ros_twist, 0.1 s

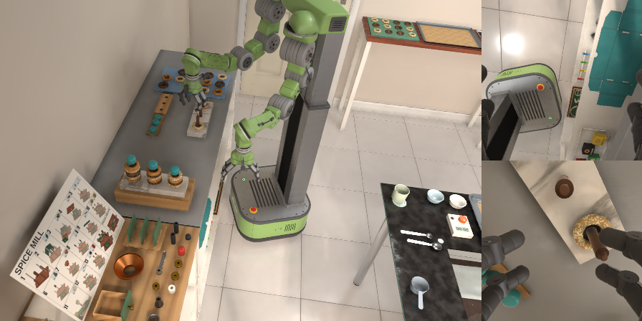R 486 16 125, 0 1 -100, -66 75 0, 62, tips 19 -38 140, 18 39 140, -18 39 140, -18 -39 140. L 350 458 70, 0 0 -100, 97 -23 0, 126, tips 18 74 147, 18 -74 147, -18 -74 147, -18 74 147. Base. Camera 702 1594 1311, -21 -69 -70, -97 23 7

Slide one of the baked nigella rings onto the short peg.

right_twist: {linear: {x: 0.078, y: -0.224, z: -0.002}, angular: {x: 0.00, y: 0.00, z: 0.00}}
right_gripper: {position: 0.062}
right_thumb: {thumb_x: -0.002, thumb_y: -0.012, thumb_z: 0.002}
right_index: {index_x: 0.000, index_y: 0.000, index_z: 0.000}
right_middle: {middle_x: 0.000, middle_y: 0.000, middle_z: 0.000}
right_ring: {ring_x: 0.000, ring_y: 0.000, ring_z: 0.000}
left_twist: {linear: {x: 0.000, y: 0.000, z: 0.000}, angular: {x: 0.00, y: 0.00, z: 0.00}}
left_gripper: {position: 0.126}
left_thumb: {thumb_x: 0.000, thumb_y: 0.000, thumb_z: 0.000}
left_index: {index_x: 0.000, index_y: 0.000, index_z: 0.000}
left_middle: {middle_x: 0.000, middle_y: 0.000, middle_z: 0.000}
left_ring: {ring_x: 0.000, ring_y: 0.000, ring_z: 0.000}
cmd_vel: {linear: {x: 0.000, y: 0.000}, angular: {z: 0.00}}
